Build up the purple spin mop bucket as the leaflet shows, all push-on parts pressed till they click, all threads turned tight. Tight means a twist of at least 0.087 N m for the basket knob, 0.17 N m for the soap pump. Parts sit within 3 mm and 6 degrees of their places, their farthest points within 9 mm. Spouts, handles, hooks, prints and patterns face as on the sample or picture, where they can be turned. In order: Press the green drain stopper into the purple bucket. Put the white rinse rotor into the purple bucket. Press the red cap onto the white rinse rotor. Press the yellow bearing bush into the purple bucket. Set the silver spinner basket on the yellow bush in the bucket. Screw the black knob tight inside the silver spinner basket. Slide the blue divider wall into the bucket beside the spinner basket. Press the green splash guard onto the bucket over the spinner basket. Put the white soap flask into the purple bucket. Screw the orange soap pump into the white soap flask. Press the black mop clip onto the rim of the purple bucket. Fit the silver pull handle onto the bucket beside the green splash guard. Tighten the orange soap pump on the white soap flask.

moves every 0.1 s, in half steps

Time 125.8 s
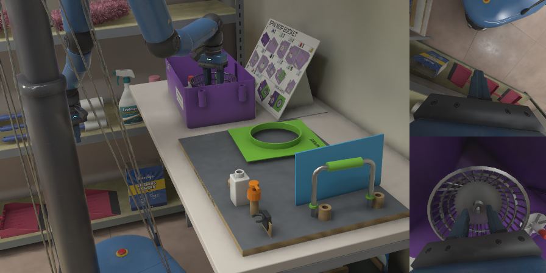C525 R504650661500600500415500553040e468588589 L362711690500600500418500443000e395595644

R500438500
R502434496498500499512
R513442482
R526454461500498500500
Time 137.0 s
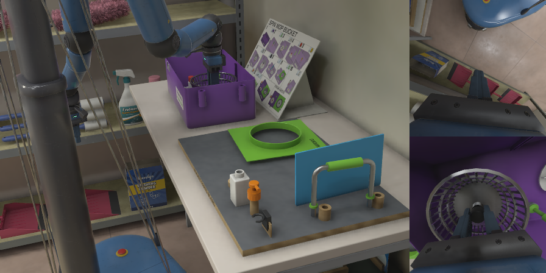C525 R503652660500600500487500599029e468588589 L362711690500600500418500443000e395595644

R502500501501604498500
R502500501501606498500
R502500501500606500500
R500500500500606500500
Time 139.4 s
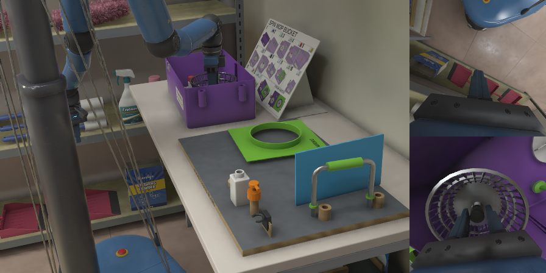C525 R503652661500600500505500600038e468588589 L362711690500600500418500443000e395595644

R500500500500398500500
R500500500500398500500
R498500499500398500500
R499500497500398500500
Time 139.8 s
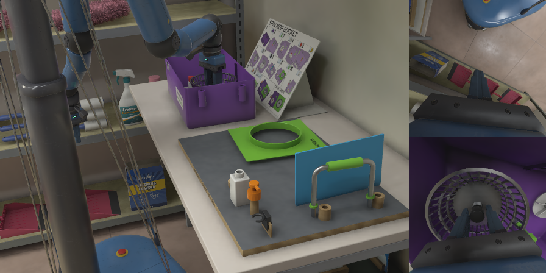C525 R503652661500600500433500574038e468588589 L362711690500600500418500443000e395595644

R501498498500398500500
R500498500500398500500
R500500500500398500500
R500500500500398500500
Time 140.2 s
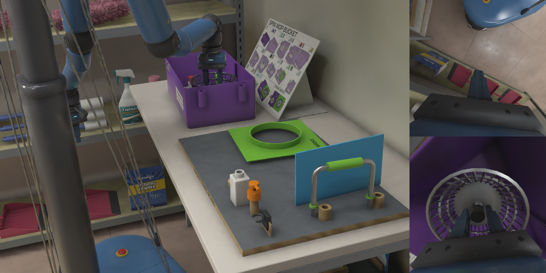C525 R503652660500600500400500505038e468588589 L362711690500600500418500443000e395595644

R500500500500398500500
R500500500500396500500
R500500500500396500500
R500500500500398500496
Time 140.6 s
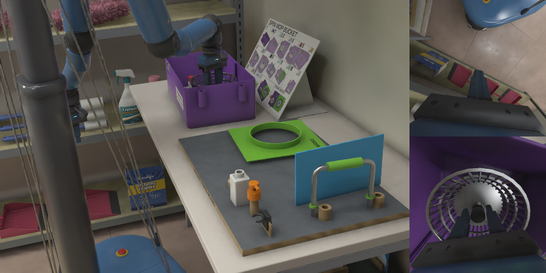C525 R503652660500600500426500433038e468588589 L362711690500600500418500443000e395595644

R500498500500398500500
R500498500500404500500
R500500500500442500500
R500500500500480500500
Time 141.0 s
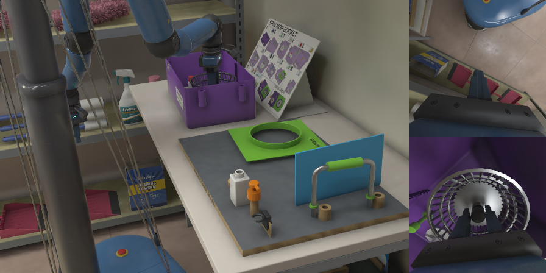C525 R503652661500600500481500402034e468588589 L362711690500600500418500443000e395595644

hold
R500500500500500500492
hold
hold
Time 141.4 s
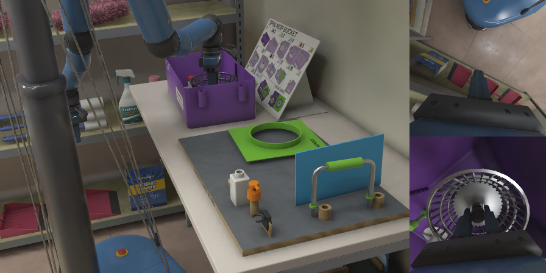C525 R503652660500600500483500402029e468588589 L362711690500600500418500443000e395595644

hold
R500500500500544500500
R500500500500588500500
R500500500500602500500
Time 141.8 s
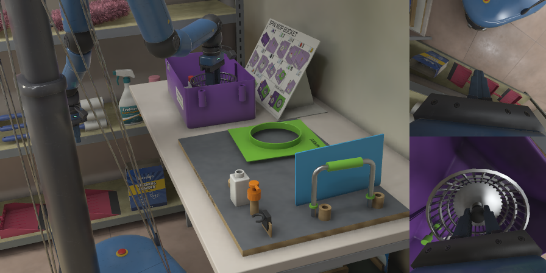C525 R503652660500600500443500418029e468588589 L362711690500600500418500443000e395595644

R499500502500602500500
R499500502500602500500
R499500502500602500500
R499500502500602500500
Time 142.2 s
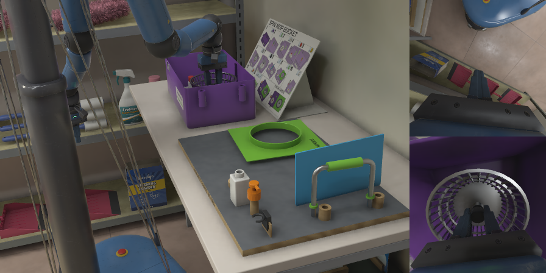C525 R503652660500600500402500482029e468588589 L362711690500600500418500443000e395595644

R501500503500602500500
R501500503498602499500
R501500503500602500500
R501500503500602500500
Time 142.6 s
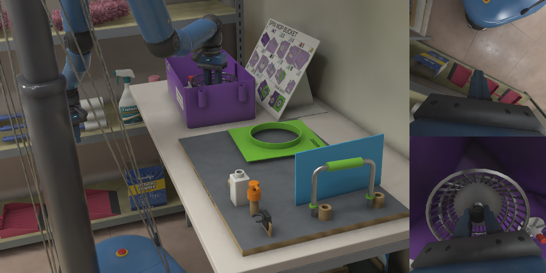C525 R503652660500600500417500556029e468588589 L362711690500600500418500443000e395595644

R501500503500602500500
R502500501501604498500
R502500501501604498500
R502500501500602500500
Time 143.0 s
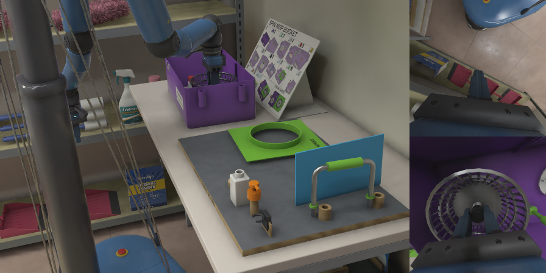C525 R503653660500600500482500598029e468588589 L362711690500600500418500443000e395595644

R502500501500602500500
R502500501500602500500
R502500501500602500500
R502500501498602499500
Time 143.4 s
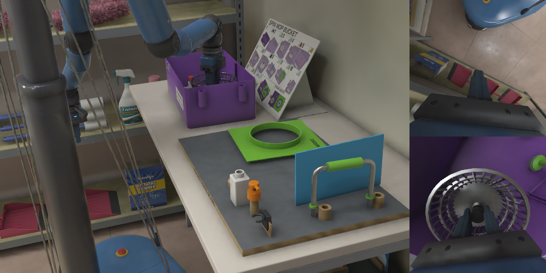C525 R503653660499600500557500582029e468588589 L362711690500600500418500443000e395595644

R502500501498602499500
R502500501500602500500
R500500500500604500500
R500500500500604500500
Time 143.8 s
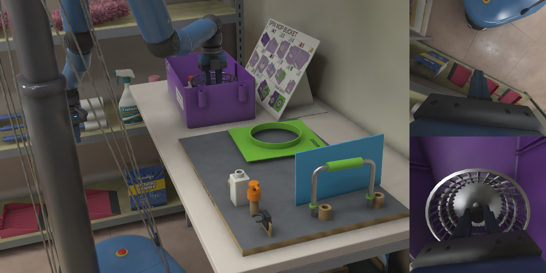C525 R503653660500600500598500518029e468588589 L362711690500600500418500443000e395595644

R500500500500594500510
R500500500500558500509
R500500500500520500500
hold
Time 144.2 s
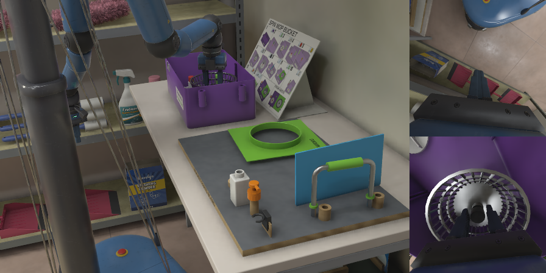C525 R503653660500600500598500482039e468588589 L362711690500600500418500443000e395595644

R500500500500492500500
R500500500500454500500
R500498500500414500500
R500498500500396500500
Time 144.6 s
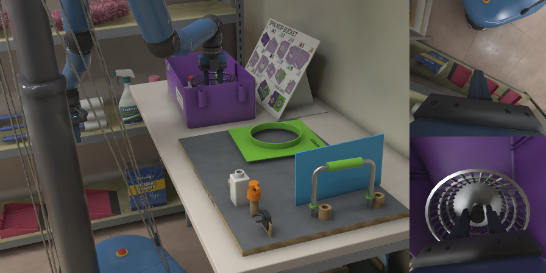C525 R503653661500600500597500526038e468588589 L362711690500600500418500443000e395595644

R500500500500392500500
R500500500500392500500
R500500500500394500500
R500500500500392500500
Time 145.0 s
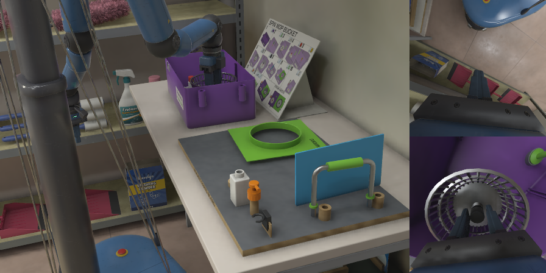C525 R503653661500600500547500588038e468588589 L362711690500600500418500443000e395595644

R500500500500392500500
R500498500500394500500
R500498500500394500500
R498500499500392500500
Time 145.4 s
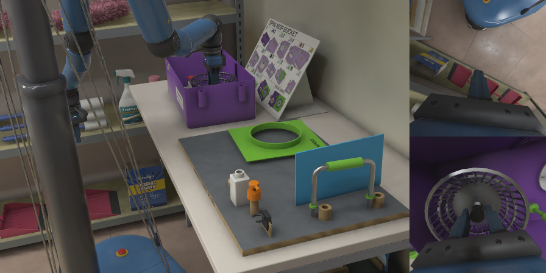C525 R503653661500600500467500594038e468588589 L362711690500600500418500443000e395595644

R499500497500392500500
R501500498500392500500
R500500500500392500500
R500500500500394500500
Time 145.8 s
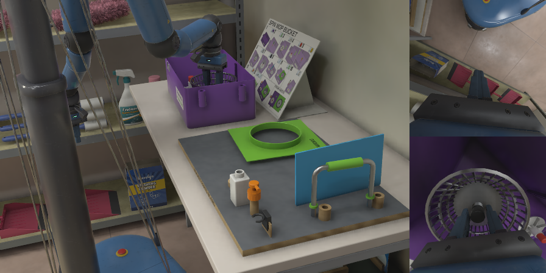C525 R503653660500600500408500540038e468588589 L362711690500600500418500443000e395595644

R500500500500392500500
R500500500500392500500
R500500500500394500500
R500498500500394500500
